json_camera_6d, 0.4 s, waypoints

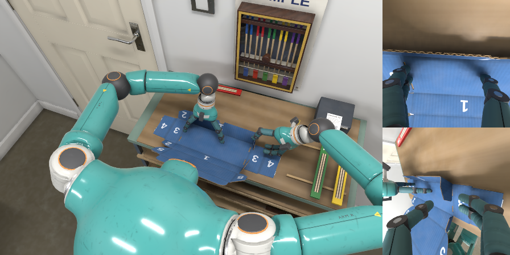R 246 55 1050, -53 20 82, 73 60 32, 48, tips 0 -33 145, 12 31 147, -12 32 146. L 48 23 1157, -3 71 70, 90 32 -29, 126, tips 0 76 145, 12 -76 146, -12 -74 147. Base. Camera 1855, -9 -55 -83
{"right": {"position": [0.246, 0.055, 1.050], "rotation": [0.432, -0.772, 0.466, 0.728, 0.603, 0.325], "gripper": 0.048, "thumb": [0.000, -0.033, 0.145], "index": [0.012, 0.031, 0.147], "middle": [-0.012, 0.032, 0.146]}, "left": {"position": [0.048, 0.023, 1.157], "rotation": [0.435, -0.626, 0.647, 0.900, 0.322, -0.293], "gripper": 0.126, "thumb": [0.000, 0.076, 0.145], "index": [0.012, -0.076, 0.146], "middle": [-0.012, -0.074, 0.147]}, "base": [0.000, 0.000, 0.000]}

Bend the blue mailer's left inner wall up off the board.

{"right": {"position": [0.305, 0.108, 1.026], "rotation": [0.433, -0.734, 0.523, 0.819, 0.563, 0.113], "gripper": 0.047, "thumb": [0.000, -0.033, 0.145], "index": [0.012, 0.032, 0.147], "middle": [-0.012, 0.032, 0.146]}, "left": {"position": [0.047, 0.029, 1.168], "rotation": [0.429, -0.622, 0.655, 0.902, 0.329, -0.279], "gripper": 0.119, "thumb": [0.000, 0.066, 0.148], "index": [0.012, -0.059, 0.152], "middle": [-0.012, -0.074, 0.147]}, "base": [0.000, 0.000, 0.000]}
